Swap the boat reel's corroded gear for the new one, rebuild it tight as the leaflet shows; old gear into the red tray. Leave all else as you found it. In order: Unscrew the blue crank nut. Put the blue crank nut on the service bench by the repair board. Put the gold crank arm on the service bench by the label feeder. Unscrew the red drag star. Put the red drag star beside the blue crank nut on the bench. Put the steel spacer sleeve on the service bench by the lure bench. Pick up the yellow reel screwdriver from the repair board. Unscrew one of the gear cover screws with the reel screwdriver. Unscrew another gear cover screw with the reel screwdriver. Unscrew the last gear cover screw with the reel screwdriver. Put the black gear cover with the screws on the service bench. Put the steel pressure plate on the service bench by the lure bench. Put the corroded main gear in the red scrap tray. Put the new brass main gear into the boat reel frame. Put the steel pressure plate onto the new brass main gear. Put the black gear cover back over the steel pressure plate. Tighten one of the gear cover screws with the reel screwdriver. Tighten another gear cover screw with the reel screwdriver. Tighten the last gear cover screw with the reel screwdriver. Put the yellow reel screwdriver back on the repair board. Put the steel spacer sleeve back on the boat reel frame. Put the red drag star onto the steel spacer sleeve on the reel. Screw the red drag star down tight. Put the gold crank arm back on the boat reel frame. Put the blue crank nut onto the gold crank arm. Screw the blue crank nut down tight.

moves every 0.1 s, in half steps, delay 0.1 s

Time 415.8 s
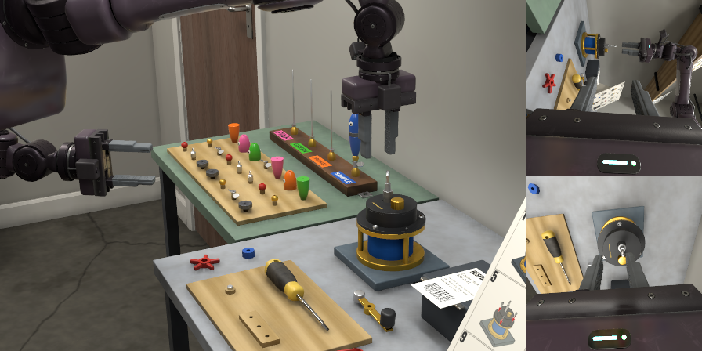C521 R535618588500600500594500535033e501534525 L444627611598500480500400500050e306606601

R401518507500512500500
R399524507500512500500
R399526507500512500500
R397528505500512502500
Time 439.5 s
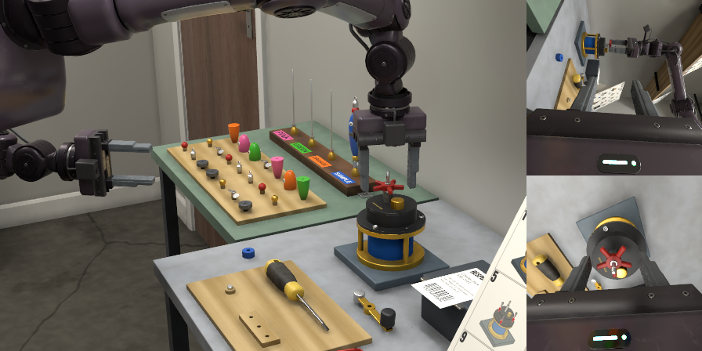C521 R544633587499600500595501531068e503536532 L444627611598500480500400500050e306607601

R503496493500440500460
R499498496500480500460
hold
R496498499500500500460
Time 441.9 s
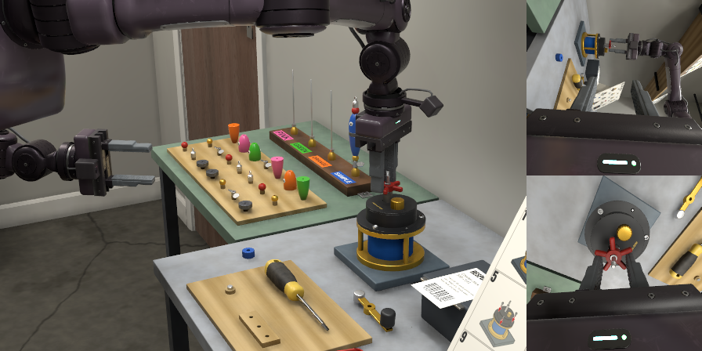C521 R542633589500600500426500433033e503542530 L444627611598500480500400500050e307607601

R506498503500614500500
R506498503500616500500e502500511
R506498501500614500500e502492513
R506498499500614500500
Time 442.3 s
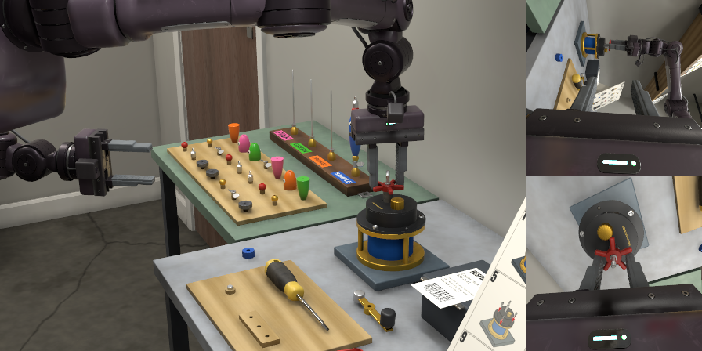C521 R544633589500600500401500513033e504542532 L444627611598500480500400500050e306607601

R505498497500614500500e501504506
R505498497500616500500e501494506
R503498494500614500500
R501498494500614500500
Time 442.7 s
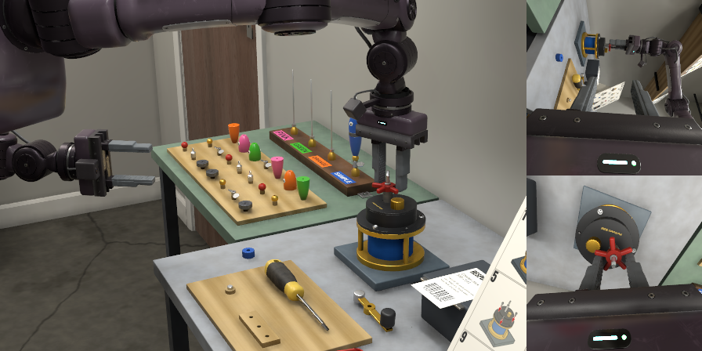C521 R545633588500600500446500584033e504542532 L444627611598500480500400500050e306607601

R499498494500616500500
R499498494500604500500
R498498498500562500500
R498498500
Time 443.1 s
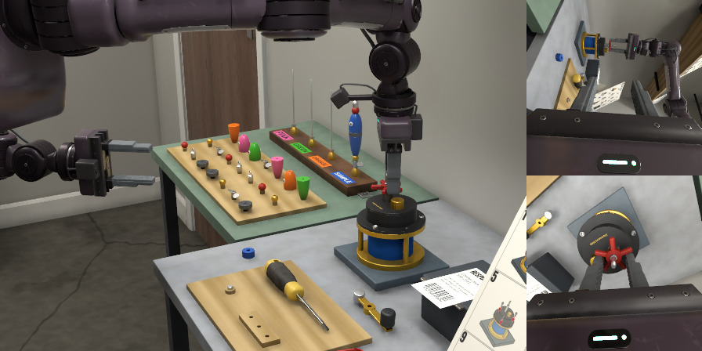C521 R546633587500600500516501599033e504544531 L444627611598500480500400500050e307607601

hold
R498498502500500500500
hold
R498498502500500500535
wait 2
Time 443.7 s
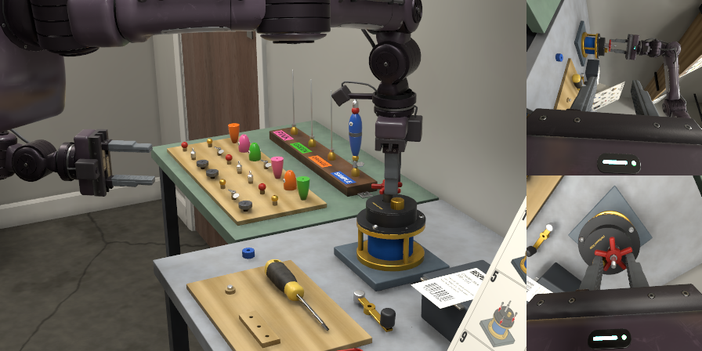C521 R546633587500600500525501597033e504545531 L444627611598500480500400500050e307607601

R498498500
hold
hold
R494498499500488500500e502492500
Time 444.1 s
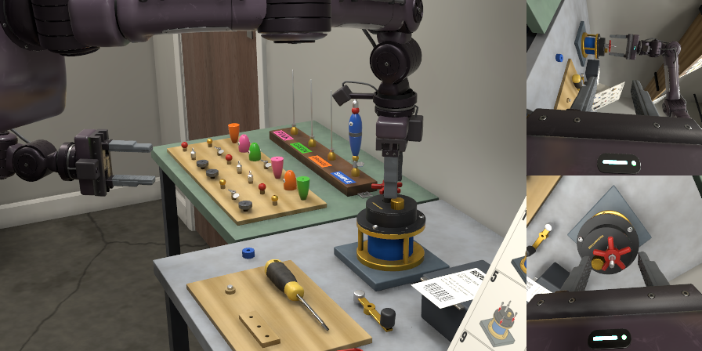C521 R546633587500600500525501597068e504545531 L444627611598500480500400500050e306607601

R487498502500446500500
R485498503500406500500
R487498502500388500500
R494498501500386500500e500488502
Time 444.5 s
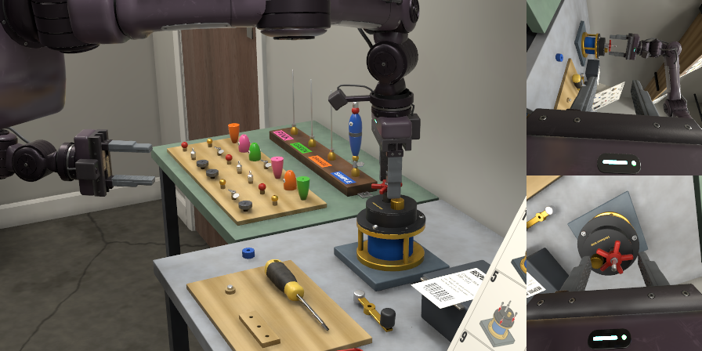C521 R544633587500600499476500597068e504543530 L444627611598500480500400500050e307606601

R498498500500386500500
R498496502500386500500
R498496500500386500500e500486508
R496498499500386500500
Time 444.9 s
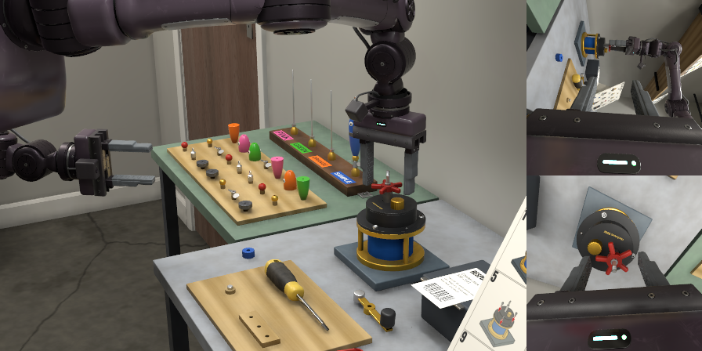C521 R544633588500600500416500554068e503541531 L444627611598500480500400500050e306607601

R496498499500386500500
R496498499500386500500
R498498500500386500500e499482506
R498498500500384498500
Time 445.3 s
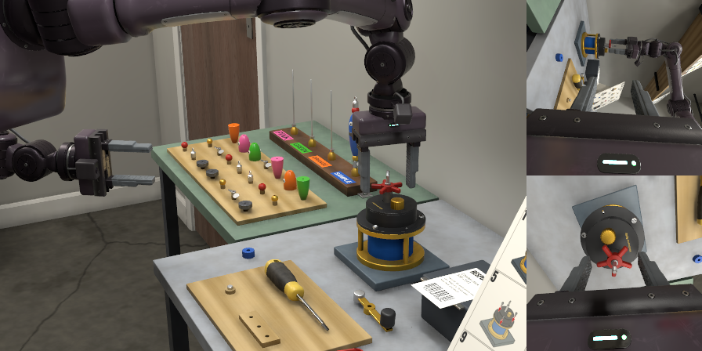C521 R544633588500600500408500461068e503538532 L444627611598500480500400500050e306607601

R498496502500384498500
R496498499500386500500e501502504
R496498499500386500500
R498498500500386500500
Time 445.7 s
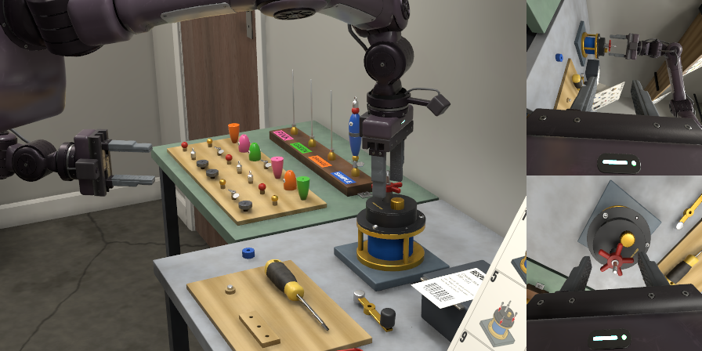C521 R544633588500600500472500404068e503536531 L444627611598500480500400500050e306607601

R498498500500386500500e501498506
R498496500500386500500
R496498499500386500500e500506498
R496498499500386500500
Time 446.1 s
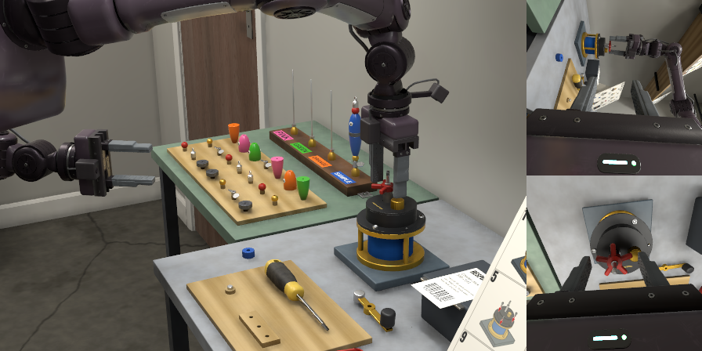C521 R544633588500600500555500417068e503536532 L444627611598500480500400500050e306607601

R496500497500386500500e501502504
R498496502500386500500
R498496500500386500500e501502504
R496498501500386500500
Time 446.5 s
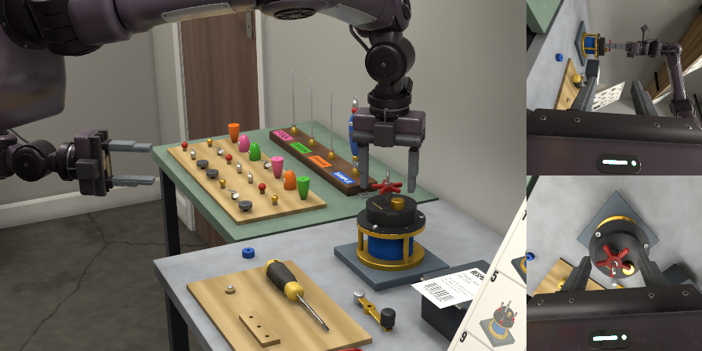C521 R544633588500600500599500488068e503536532 L444627611598500480500400500050e306607601

R491498506500386500500
R488496512500396500460
R491498506500440500460
R495498503500480500460
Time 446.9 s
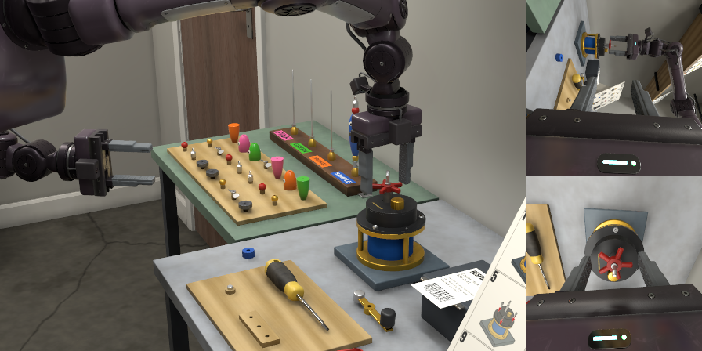C521 R543633589500600500582501557068e503535533 L444627611598500480500400500050e306607601

R498498500
R498498500500500500460
R496498499500500500462
R498498502
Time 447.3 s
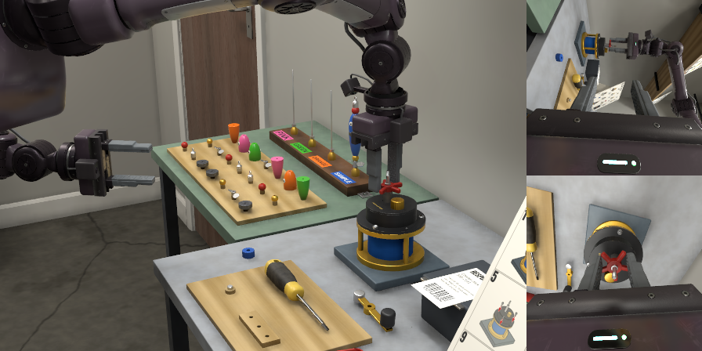C521 R542633589499600499577501564034e503535533 L444627611598500480500400500050e306607601

hold
R498498502502510500500
R500498502502546500500
R503498505500580498500
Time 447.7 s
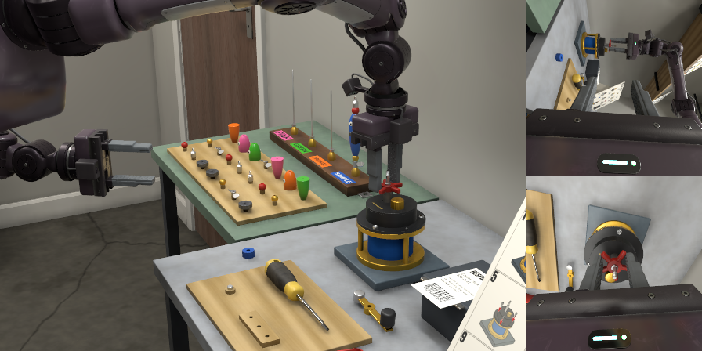C521 R543633589499600500585501552033e503535533 L444627611598500480500400500050e307607601

R504498503500592498500
R504498503500594498500
R504498501500594498500
R504498501500596498500
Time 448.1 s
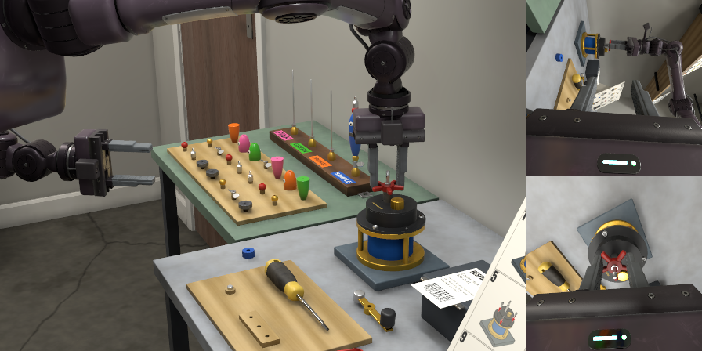C521 R544633589499600500600501493033e504538533 L444627611598500480500400500050e307607601

R504498499500596498500
R502498498500586498500
R500498500500550498500
R500498502500516498500
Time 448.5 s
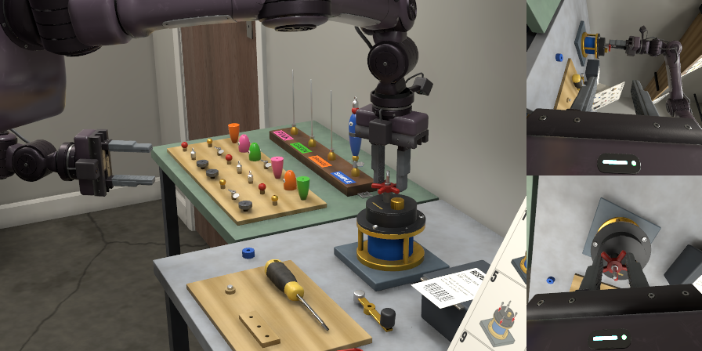C521 R545633589499600500575501434033e504540532 L444627611598500480500400500050e306607601

hold
R498498502
R498498502500502498500
R500498502500516498500
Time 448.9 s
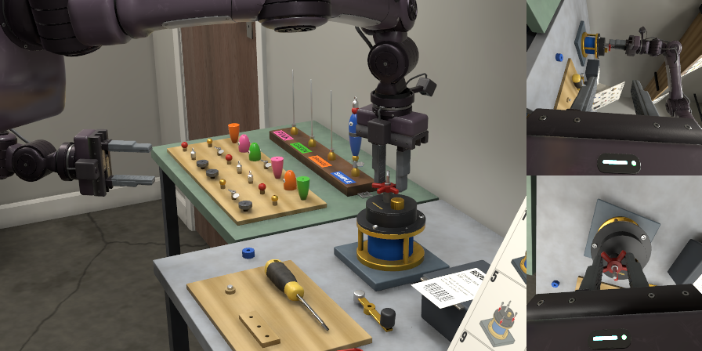C521 R545633589499600500572501431033e504541532 L444627611598500480500400500050e306607601

R500498500500530498500e500496502
R500498500500534498500
R500498500500536498500
R500498500500536500500
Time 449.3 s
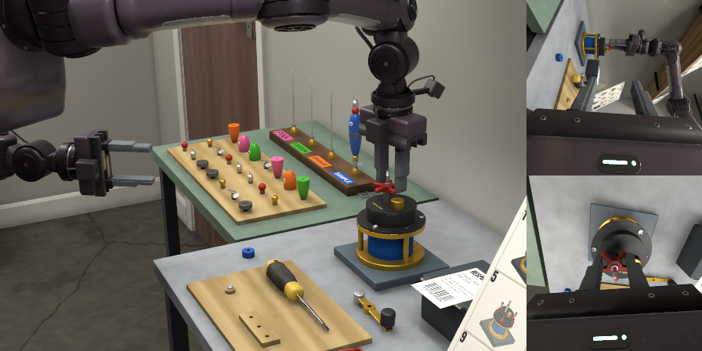C521 R545633588500600501552501415033e504541532 L444627611598500480500400500050e306607601

R500498500500536500500
R500498500500536498500
R500498500500536498500
R498498500500536500500
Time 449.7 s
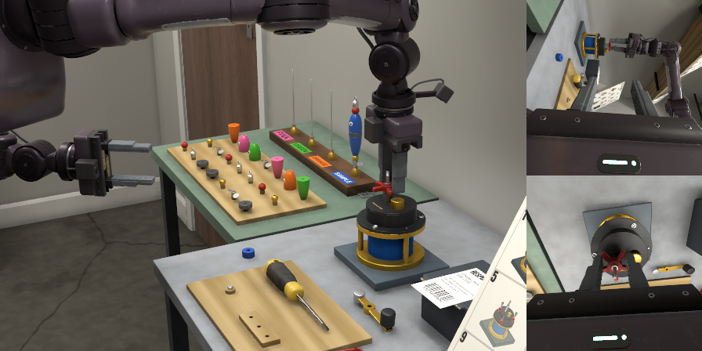C521 R546633588500600501527501404033e504542532 L444627611598500480500400500050e306607601

R498498500500536500500
R498498500500536498500
R498498500500538500500
R498498500500538500500
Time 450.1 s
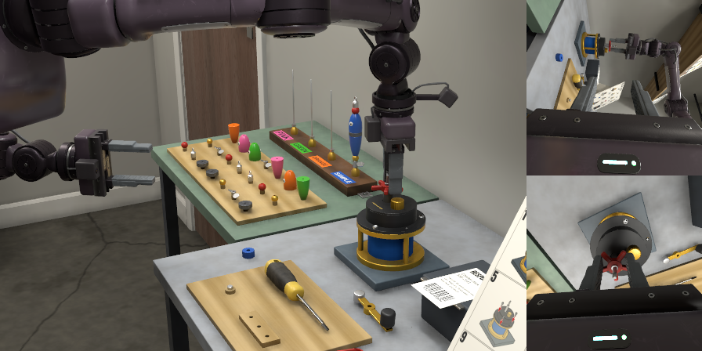C521 R546633587500600501503501400033e504543531 L444627611598500480500400500050e306607601

R498498500500536500500
R498498500500536500500
R498498500500536500500
R498498500500536500500e500492502
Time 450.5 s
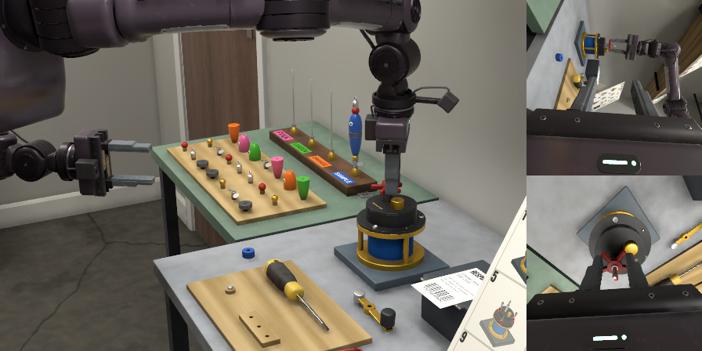C521 R546633587500600501471501404033e503544530 L444627611598500480500400500050e306607601

R498498500498536500500
R498498500498536500500e501492504
R498498500500536500500
R496498499500538500500
